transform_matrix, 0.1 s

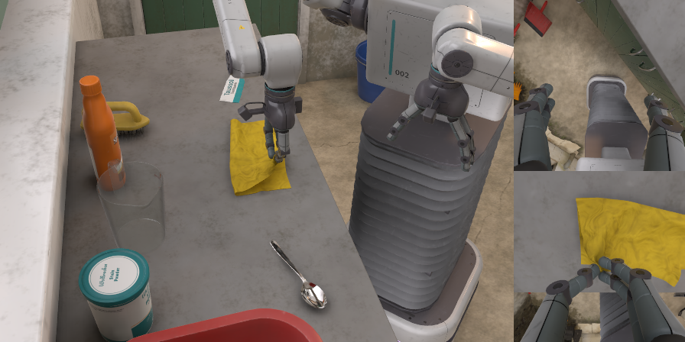R 508 -186 71, -1 -1 -100, -66 -75 2, 0, tips 0 -7 147, 12 7 148, -12 5 147. L 437 105 163, 0 0 -100, 0 -100 0, 126, tips 0 75 145, 12 -74 147, -12 -74 147. Camera 1333 312 843, -63 -42 -65, -55 83 -1
right matrix: 0.754 -0.657 -0.010 0.508 -0.657 -0.754 -0.012 -0.186 0.001 0.015 -1.000 0.071; gripper: 0.000; thumb: 0.000 -0.007 0.147; index: 0.012 0.007 0.148; middle: -0.012 0.005 0.147
left matrix: 1.000 0.001 0.000 0.437 0.001 -1.000 -0.002 0.105 0.000 0.002 -1.000 0.163; gripper: 0.126; thumb: 0.000 0.075 0.145; index: 0.012 -0.074 0.147; middle: -0.012 -0.074 0.147

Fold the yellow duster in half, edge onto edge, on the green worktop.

right matrix: 0.753 -0.657 -0.009 0.498 -0.658 -0.753 -0.012 -0.193 0.001 0.015 -1.000 0.066; thumb: 0.000 -0.002 0.144; index: 0.012 0.001 0.145; middle: -0.012 0.002 0.146
left matrix: 1.000 0.001 0.000 0.437 0.001 -1.000 -0.001 0.105 0.000 0.001 -1.000 0.163
